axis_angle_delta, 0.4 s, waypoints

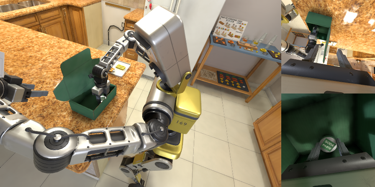R 387 -25 28, 0 0 -100, -13 -99 0, 52. L 530 210 251, -9 -76 -65, 99 -12 0, 60. Base. Camera 77 496 677, 11 -71 -69, -95 -28 13

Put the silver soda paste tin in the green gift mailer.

right position: 0.1 0.1 -1.3; rotation: 0.44 -0.89 0.15 0.2; gripper: 4.6
left position: 0.0 0.0 0.0
